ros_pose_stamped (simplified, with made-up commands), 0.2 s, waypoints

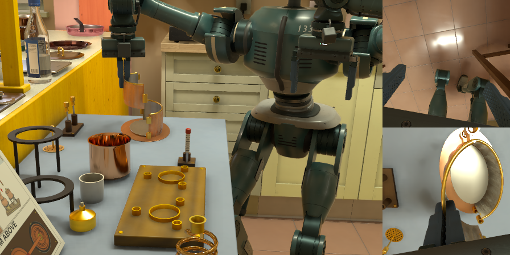R 458 -334 134, 0 1 -100, -61 79 0, 3. L 450 182 178, 0 0 -100, 0 -100 0, 110. Base. Camera 1533 378 427, -86 -41 -31, -44 90 2
right_pose: {position: {x: 0.4584, y: -0.3344, z: 0.1344}, orientation: {x: -0.321, y: 0.947, z: 0.002, w: 0.002}}
right_gripper: {position: 0.0025}
left_pose: {position: {x: 0.4500, y: 0.1824, z: 0.1781}, orientation: {x: 1.000, y: 0.001, z: 0.000, w: 0.000}}
left_gripper: {position: 0.1100}
base: {forward: 0.0000, left: 0.0000, turn_left: 0.000}

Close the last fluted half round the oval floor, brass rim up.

right_pose: {position: {x: 0.4646, y: -0.3487, z: 0.1310}, orientation: {x: -0.321, y: 0.947, z: 0.000, w: 0.002}}
right_gripper: {position: 0.0004}
left_pose: {position: {x: 0.4500, y: 0.1824, z: 0.1783}, orientation: {x: 1.000, y: 0.001, z: 0.000, w: 0.000}}
base: {forward: -0.0001, left: 0.0000, turn_left: 0.000}
